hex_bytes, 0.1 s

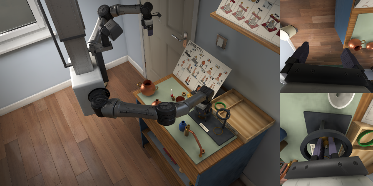R 317 1191 923, 0 100 0, 69 0 72, 16. L -12 925 1507, 0 100 0, 30 0 -95, 94. Base. Camera 2115, -6 73 68, 100 8 0

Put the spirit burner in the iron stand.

803800812800800800E58800800800800800800000800800800
